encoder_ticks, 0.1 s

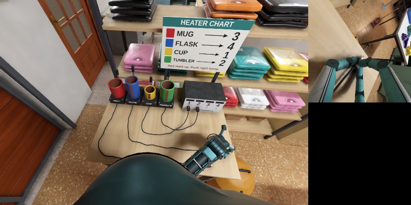R joints 64 4 108 9 -73 93, 227 -436 24, -25 -67 -70, -93 -3 36, 9, tips 0 -16 151, 5 3 145, -15 9 151. Torso joints 707. Base. Camera 102 -12 733, 59 -10 -80, -17 -99 0
2777,2096,3278,2153,1213,3105,9,0,-16,151,5,3,145,-15,9,151,707,0,0,2048

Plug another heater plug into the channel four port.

2777,2097,3276,2153,1212,3106,15,0,10,134,-13,-8,132,17,-10,125,707,0,0,2048
